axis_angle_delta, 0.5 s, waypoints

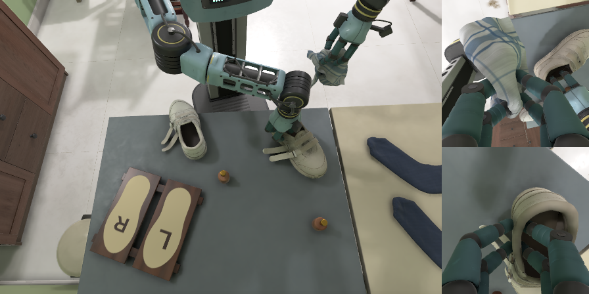R 512 50 78, 0 0 -100, -33 94 0, 1, tips 18 -8 129, 19 9 130, -19 6 130, -19 -8 130. L 387 218 217, 5 -27 -96, 92 -36 15, 0, tips 20 4 132, 19 -11 133, -19 -1 129, -19 11 134. Base. Camera 818 -168 795, -39 4 -92, 23 97 -6

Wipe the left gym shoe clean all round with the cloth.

right position: -8.1 -8.8 -0.6; rotation: 0.01 0.00 -1.00 19.9; gripper: 0.0; thumb: 0.0 2.1 -1.2; index: 0.0 -3.3 -2.4; middle: 0.0 -3.5 -2.7; ring: 0.0 3.5 -2.5
left position: 1.5 -10.1 -10.7; rotation: -0.89 -0.39 -0.25 18.4; thumb: -0.2 -2.8 -1.9; index: 0.0 4.1 -3.0; middle: 0.0 3.1 -2.4; ring: 0.0 -4.3 -3.2
